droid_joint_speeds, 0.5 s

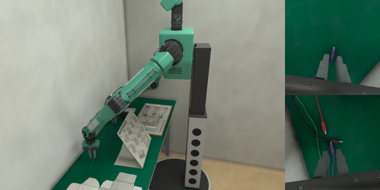R joints 24 -3 -25 51 7 -73 -65, 576 -93 27, 0 0 -100, -100 5 0, 16. L joints 51 34 -99 53 80 -45 -53, 583 364 27, 1 0 -100, 98 20 0, 16. Torso joints 896. Base. Camera 12 1428 990, 18 -90 -41, -98 -18 -3

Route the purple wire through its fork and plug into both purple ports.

[0.07, -0.04, 0.00, -0.26, 0.01, 0.18, -0.02, 0.85, -0.09, -0.12, 0.06, -0.25, 0.07, 0.05, -0.16, 0.85, 0.000, 0.000, 0.000, 0.000]
